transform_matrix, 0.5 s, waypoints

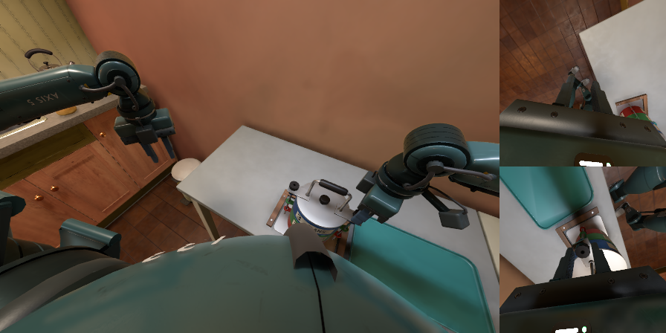R 348 -189 187, 0 0 -100, -87 49 0, 32. L 354 338 237, 0 0 -100, 61 -79 0, 33. Base. Head 16 49. Camera 105 21 562, 63 18 -75, 27 -96 0
right matrix: -0.493 -0.870 0.003 0.348 -0.870 0.493 -0.004 -0.189 0.002 -0.005 -1.000 0.187; gripper: 0.032
left matrix: 0.789 0.615 -0.003 0.354 0.615 -0.789 0.000 0.338 -0.002 -0.002 -1.000 0.237; gripper: 0.033
base: 0.000 0.000 0.000
head: 0.271 0.851

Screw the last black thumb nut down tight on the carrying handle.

right matrix: -0.491 -0.871 0.003 0.348 -0.871 0.491 -0.003 -0.189 0.001 -0.004 -1.000 0.187; gripper: 0.023
